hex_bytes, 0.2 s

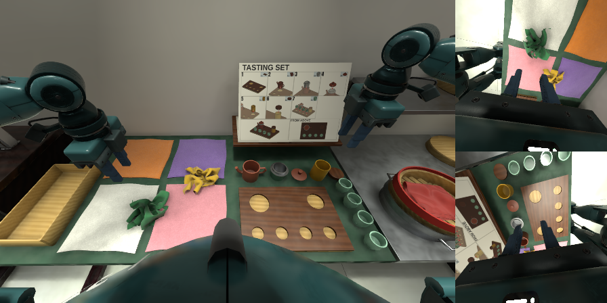R 318 291 336, 1 100 0, 0 0 -100, 38. L -262 327 255, 0 100 0, 0 0 100, 38. Base. Head 0 46. Camera 612, 0 72 70, 100 0 0

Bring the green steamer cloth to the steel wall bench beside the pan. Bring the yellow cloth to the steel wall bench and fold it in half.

800800800800800800A6C800800800800800800A7C800974800800800
